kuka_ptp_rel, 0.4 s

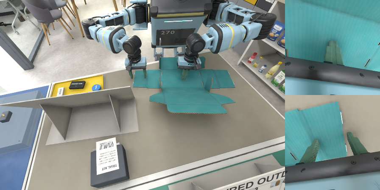R joints 128 54 -93 114 -85 87 -119, 476 -244 19, 0 5 -100, -2 -100 -5, 70. L joints 130 20 -97 103 -87 77 -99, 488 21 16, 8 -11 -99, -2 -99 10, 0. Torso joints 327. Base. Camera 1064 -154 587, -61 -8 -78, -5 100 -7

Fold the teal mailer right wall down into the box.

R: PTP_REL {A1 -0.80, A2 0.03, A3 -0.28, A4 -0.07, A5 -0.78, A6 -0.66, A7 -0.12}
L: PTP_REL {A1 -0.01, A2 -0.06, A3 0.00, A4 -0.10, A5 0.02, A6 0.02, A7 -0.05}
